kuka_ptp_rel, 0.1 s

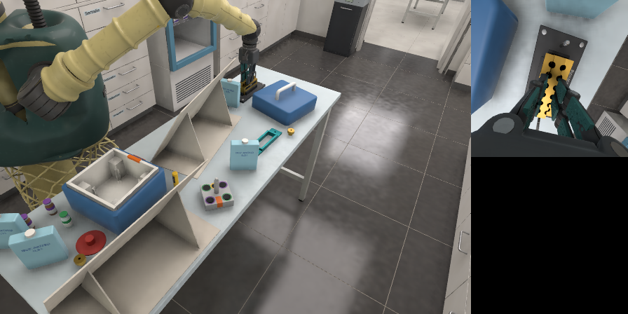R joints 126 -1 39 76 -35 -61 0, 832 109 892, 0 1 -100, -70 71 0, 18. Torso joints 499. Base. Camera 480 -1199 1589, 18 73 -67, 98 -20 4

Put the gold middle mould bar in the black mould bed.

PTP_REL {A1 -0.11, A2 -0.05, A3 -0.09, A4 0.04, A5 -0.05, A6 0.12, A7 0.00}
GRIP(58.0)
